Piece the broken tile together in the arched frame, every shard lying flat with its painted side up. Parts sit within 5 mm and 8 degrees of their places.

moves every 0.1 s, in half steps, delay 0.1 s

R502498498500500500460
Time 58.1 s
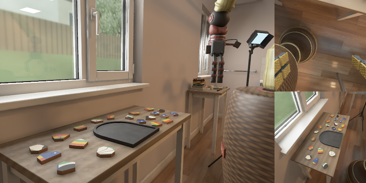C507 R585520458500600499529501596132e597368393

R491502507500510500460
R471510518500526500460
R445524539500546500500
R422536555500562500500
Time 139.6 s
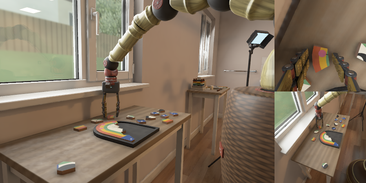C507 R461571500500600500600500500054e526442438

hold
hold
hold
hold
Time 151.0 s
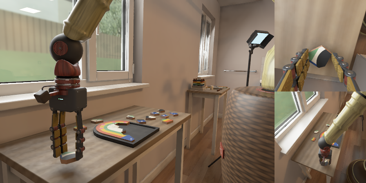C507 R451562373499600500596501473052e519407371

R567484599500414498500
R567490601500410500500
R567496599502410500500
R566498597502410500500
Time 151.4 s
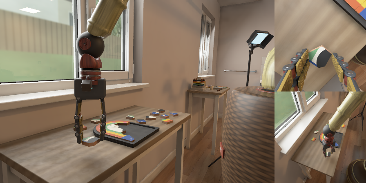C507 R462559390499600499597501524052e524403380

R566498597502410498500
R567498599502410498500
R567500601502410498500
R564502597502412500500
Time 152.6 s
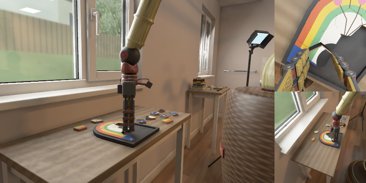C507 R489564431500600500497500600052e535403404

hold
hold
R502496498
R502496496
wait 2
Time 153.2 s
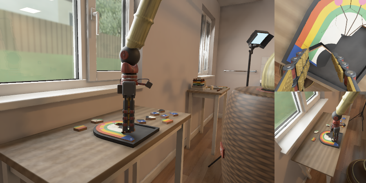C507 R489564431500600500498500600052e535402404

hold
R500504500
R500510502500502500500
R502516500
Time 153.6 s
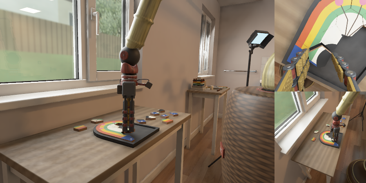C507 R489565431500600500498500600052e535404405

R502516500
R498510496
R496502494
R496498494
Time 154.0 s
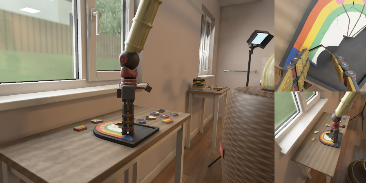C507 R488568431500600500499500600052e533406405

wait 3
R502498498500500500510
R502498498500500500507
hold
hold
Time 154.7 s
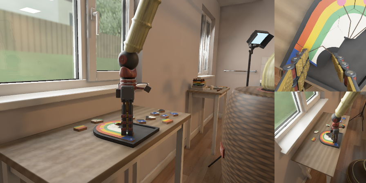C507 R488568430500600500498500600052e533406405

hold
hold
hold
R500496500
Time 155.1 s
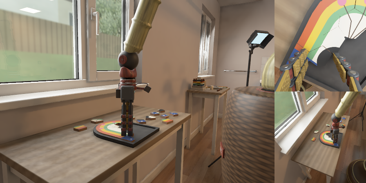C507 R488568430500600500498500600060e533406405

hold
hold
hold
R502484500500502500500
R498470504500504500510
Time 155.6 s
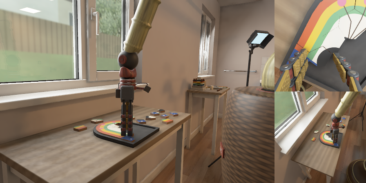C507 R487568430500600500499500600060e533406405

R486458519500508500500
R473460536500512500500
R451472560500518500500
R437488580500524500500
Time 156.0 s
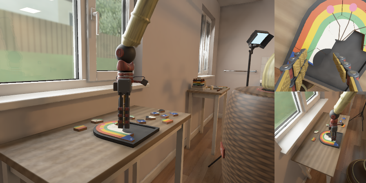C507 R483561435500600500505500600061e534403405

R428498592500528500500
R426498595500528500500
R428494592502528502500
R429494590502528502500
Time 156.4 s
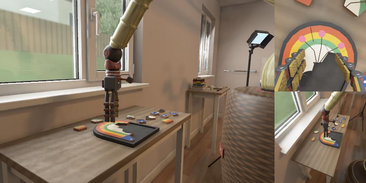C507 R468561453501600499524501597070e529411413

R427498588502530502500
R429506588502528502500
R438514577502526502500
R449516563502522502500
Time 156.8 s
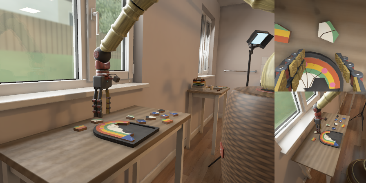C507 R452562473501600499544501590070e521429424

R465514539502516502500
R480508524502512502500
R493504509
hold
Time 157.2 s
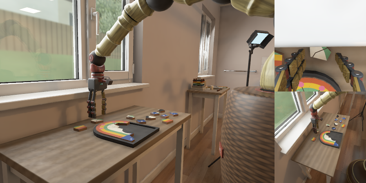C507 R447565480500600499552500585070e519436427

hold
hold
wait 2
R502506498
R502518498
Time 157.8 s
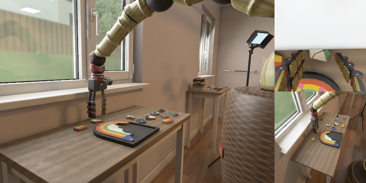C507 R447566480500600500552500585070e519437427

R502524498
R500520498
R502510498
R502504498500500500481
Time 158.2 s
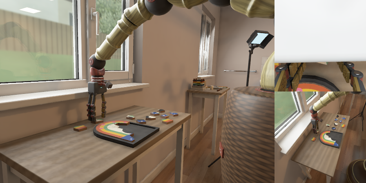C507 R447571480500600500552500585070e518441428

R502500498
hold
hold
hold
